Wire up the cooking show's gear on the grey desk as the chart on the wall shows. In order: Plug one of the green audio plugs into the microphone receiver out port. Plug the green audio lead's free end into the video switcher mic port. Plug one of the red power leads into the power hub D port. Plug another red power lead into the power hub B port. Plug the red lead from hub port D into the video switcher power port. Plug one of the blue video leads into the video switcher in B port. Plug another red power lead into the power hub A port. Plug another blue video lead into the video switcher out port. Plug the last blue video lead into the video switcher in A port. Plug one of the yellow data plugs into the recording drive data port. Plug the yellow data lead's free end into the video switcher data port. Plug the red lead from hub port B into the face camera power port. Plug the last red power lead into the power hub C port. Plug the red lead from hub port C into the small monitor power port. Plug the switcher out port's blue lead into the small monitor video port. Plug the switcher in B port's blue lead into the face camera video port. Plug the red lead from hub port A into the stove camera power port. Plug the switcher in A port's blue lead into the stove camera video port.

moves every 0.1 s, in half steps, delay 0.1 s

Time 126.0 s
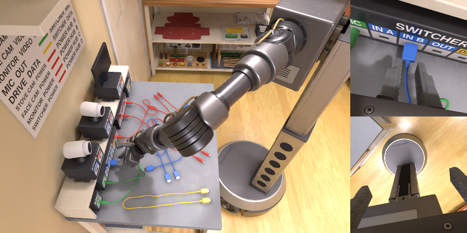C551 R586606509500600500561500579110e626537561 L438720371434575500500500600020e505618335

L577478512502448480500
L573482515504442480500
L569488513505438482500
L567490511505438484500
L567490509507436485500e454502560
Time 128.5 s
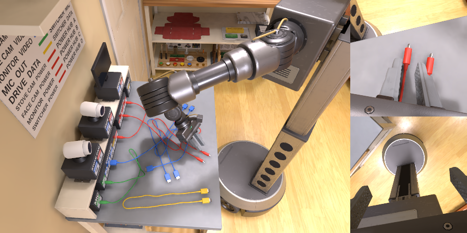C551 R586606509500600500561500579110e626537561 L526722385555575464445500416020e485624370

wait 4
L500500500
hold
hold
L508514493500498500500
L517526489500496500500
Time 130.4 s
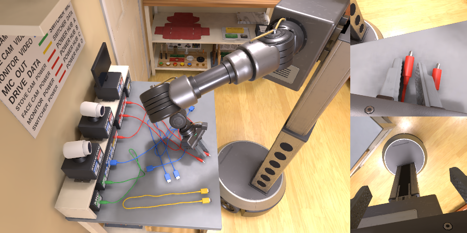C551 R586606509500600500561500579110e626537561 L531730382556576465447500415020e486630369

hold
hold
hold
hold
hold
L496484502
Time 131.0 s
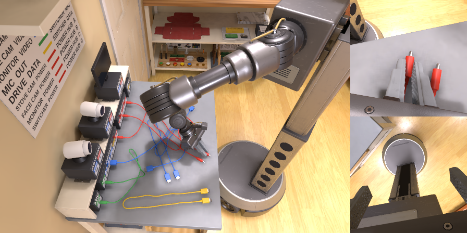C551 R586606509500600500561500579110e626537561 L530730382556576466448500415010e486630368

L490466507500504500500
L475458514504516504500
L457458521507528508500
L444464530507540510500e479470546
L434472535509550511500e477470562
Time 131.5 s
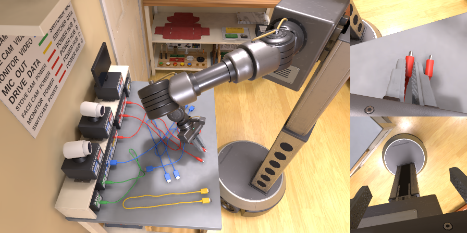C551 R586606509500600500561500579110e626537561 L525722385550578462439501421010e485624369

L432478535513556511500e480472560
L434484535513558511500e482466557
L436490533513558509500e486468551
L438492531512558505500e491476539
L440494531512558503500e494482531
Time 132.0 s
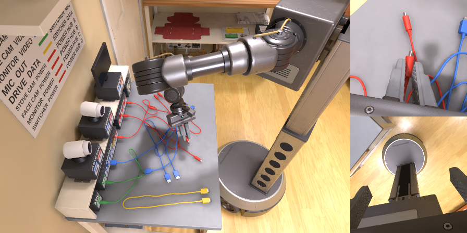C551 R586606509500600500561500579110e626537561 L507716394520586454408500461011e480616384

L438496531510560503500e496486522
L440498531508562501500e496486520
L442498530506560500500
L442498528504560500500
L440500529500560502500
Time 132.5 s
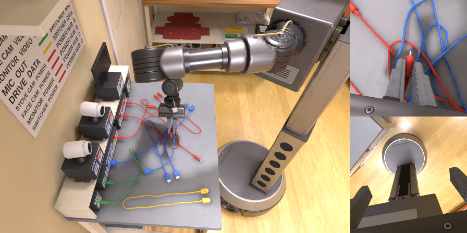C551 R586606509500600500561500579110e627538561 L491715402493591458401501517011e479612391

L442504528498560502500
L440504529496560504500
L440504529494560506500
L440506527493560509500
L440506527491560511500
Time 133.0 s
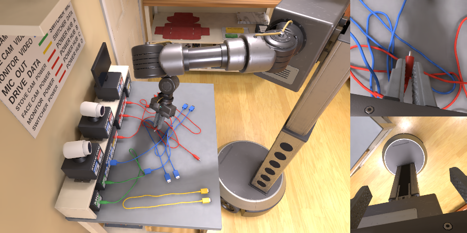C551 R586606509500600500561500579110e627537561 L474716410470589466426500567011e478612394

L438508529491560515500e501518488
L436510529493558517500e505532458
L434514529495556516500e511542431
L432518527497554518500e518542414
L430518525499552518500e519526412
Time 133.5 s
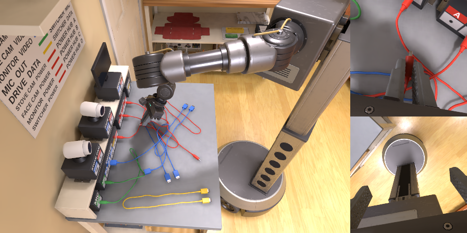C551 R586606510500600500561500579110e626537561 L457719418445582483472501596011e480618388

L435518519501544516500e520516424
L443516516503534514500e520520442
L455514511503520510500e515524465
L469512508
L484508505
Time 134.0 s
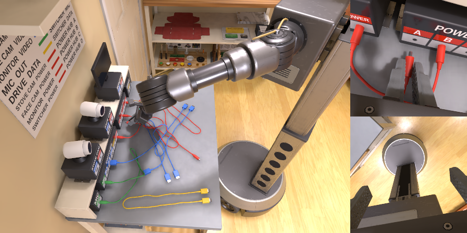C551 R586606509500600500561500579110e626537561 L441724423432574504507501600011e484625373

hold
hold
L502498498
hold
hold
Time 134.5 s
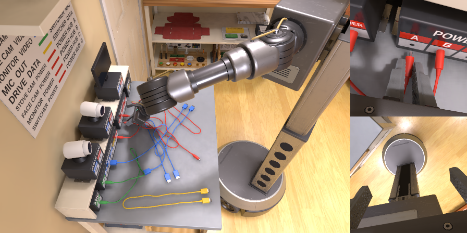C551 R586606509500600500561500579110e626537561 L439725424432573505508500600011e484626373

hold
L492500503500502498500
L486500505500504496500
L486498503
L488498501
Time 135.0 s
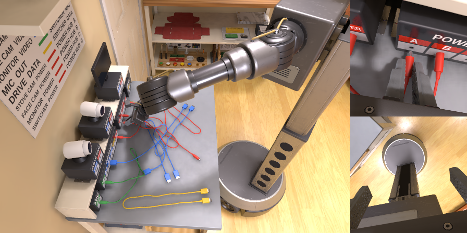C551 R586606509500600500561500579110e626537561 L437725424433574506509500600011e484625373

L486500501
L484500503
L482500503
L476500504
L472500504
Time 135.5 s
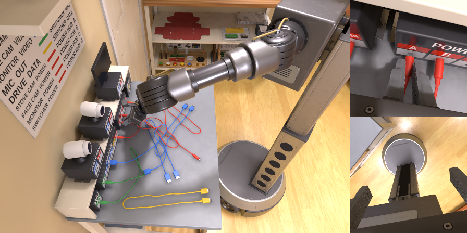C551 R587606509499600500561500579110e626537561 L435725424434575506509500600011e484625373

L468500504
L474500504
L478500504
L486500503
L494500502
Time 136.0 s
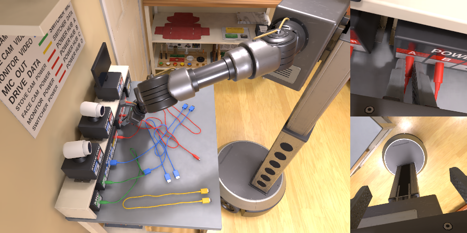C551 R587606509499600500561500579110e626537561 L434725424435576506509500600011e484625374

L498500502
L500500502
hold
hold
hold
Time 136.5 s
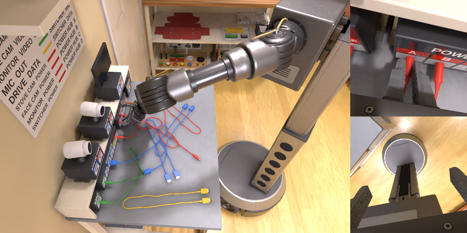C551 R586606509500600500561500579110e626537561 L434725424434575506509500600011e484625373

hold
L502500504500500500510
L502500502500500500508
hold
L500498500
L508492499
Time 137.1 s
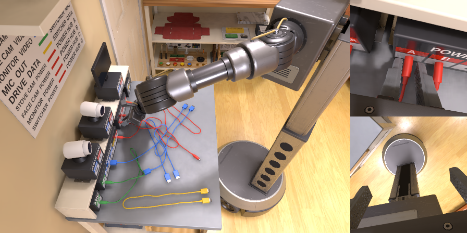C551 R586606509500600500561500579110e626537561 L434725425434575506509500600019e484625374

L520484500
L536476503500496496510
L555468506499490488500
L571468513500482480500e490482523
L584470518500474472500e484484547
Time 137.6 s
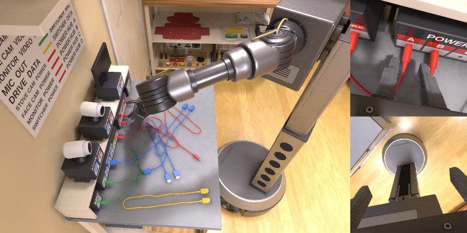C551 R586606509500600500561500579110e626537561 L442720425437577504506500600029e484623372

L588474519501468464500e482480555
L586480518503464462500
L584486518505462460500
L582490518507462459500e492480533
L582492520511462459500e495478518
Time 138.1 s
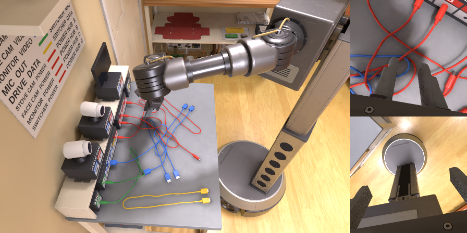C551 R586606510500600500561500579110e626537561 L464714430464593493477498597029e480619383

L582494520513464459500e500490494
L582498522517464461500e502498480
L582500522521462462500e507508465
L582502522523462464500e513520455
L584506524526464466500e518532446
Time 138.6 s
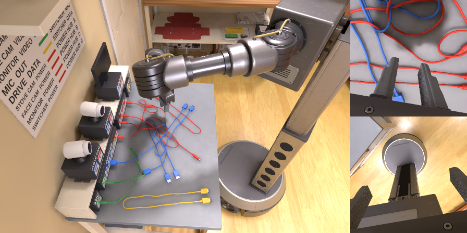C551 R586606510500600500561500579110e626537561 L486712436501600501445499584029e481617380

L586512526528464468500e522536442
L586516528528466472500e524536442
L578518526526470476500e523532454
L568524523521476482500
L549526516515482489500
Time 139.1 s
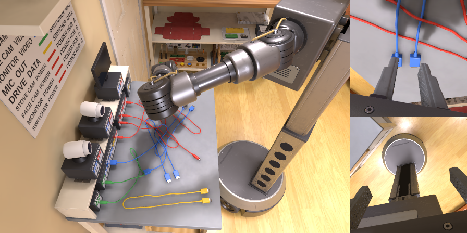C551 R586606509500600500561500579110e626537561 L508716442522593528422500562029e486625367

L531524510510490493500
L514518505506496496500
L504510504
hold
hold
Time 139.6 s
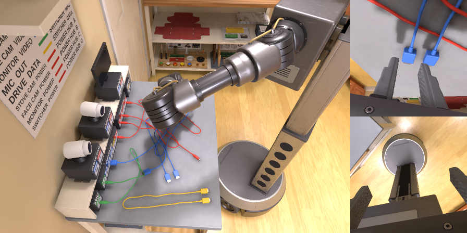C551 R586606509500600500561500579110e626537561 L516721445525589538417500555029e488631365

hold
L504512506500496500500
L509526513500492500500
L507524514
L505516508500496500500
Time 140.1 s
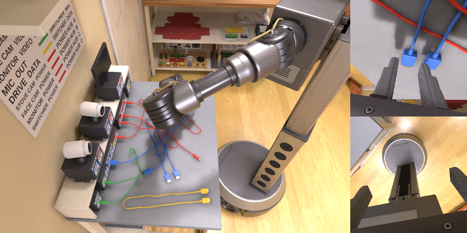C551 R586606509500600500561500579110e626537561 L517725447524589538415500552029e488633366

L502508504
hold
hold
L502500500
L502504502
L502508504
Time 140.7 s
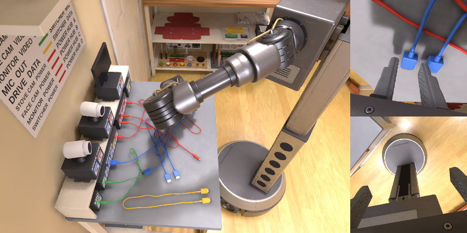C551 R586606509500600500561500579110e626537561 L517726448523589539414500551029e488635367

L502510504
L502510504
L502510504
L502508504
L502506504
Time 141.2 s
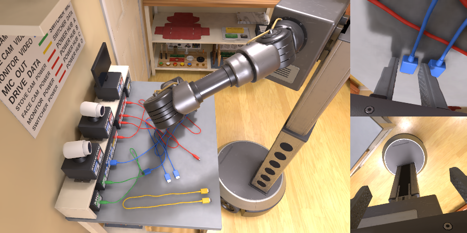C551 R586606509500600500561500579110e626537561 L518729449523589539414500551029e489637369

L502504504
hold
L500502500
hold
hold
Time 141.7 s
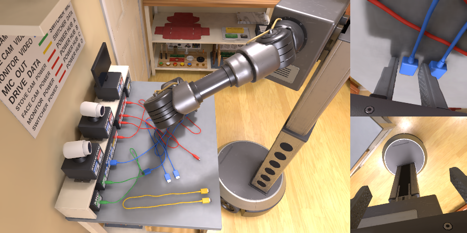C551 R586606509500600500561500579110e626537561 L518730449523589539414500551029e489637369

L500498500500500500471
hold
L500500500
hold
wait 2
L498486496
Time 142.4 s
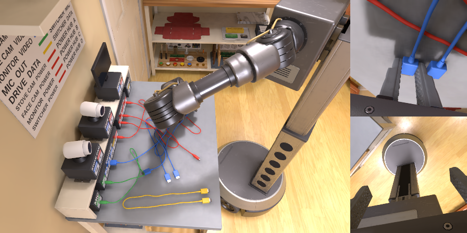C551 R586606509500600500561500579110e626537561 L518730449523589539414500551020e489637369

L491468489500498500500
L474456476500488500500
L459456459500476500500
L446462444502464500500
L437470435502456500500
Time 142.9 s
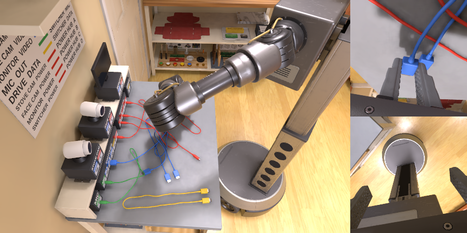C551 R586606510500600500561500579110e626537561 L513722444520589541410500543020e490631361

L433478433502450500500
L433484435500448500500
L433488437500446500500
L435492441500446500500
L438496443500444502500
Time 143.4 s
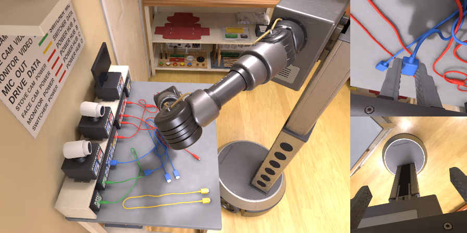C551 R586606509500600500561500579110e626537561 L495716426499589546400500498020e500621341

L437498441500444502500
L435500441502444502500
L436500443502444502500
L438502445500444500500
L436504443500444500500
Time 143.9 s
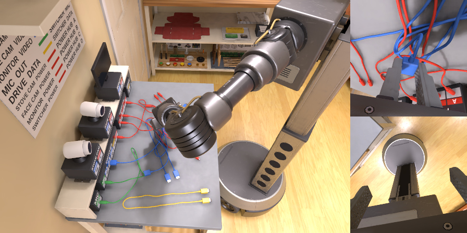C551 R586606509500600500561500579110e626537561 L479716412478588541412500452020e507616333

L434506443500444502500
L432506443500444502500
L432508445500446502500
L428512443500448500500
L424516444498450500500
